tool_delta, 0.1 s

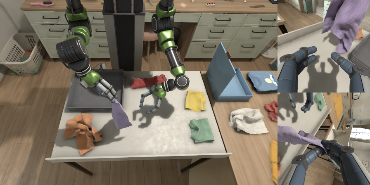R -91 559 342, 71 56 -43, 48 -83 -29, 0, tips 0 -4 146, 12 3 146, -12 4 148. L 59 753 400, -60 48 -64, -73 -1 68, 33, tips 0 25 145, 12 -24 146, -12 -24 146. Base. Camera 868, 3 83 55, 100 -3 0

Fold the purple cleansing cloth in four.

R496500499500513491500t500517491i500488494m500486493 L501492509492502504501t500500500i500500500m500500500 B500500500
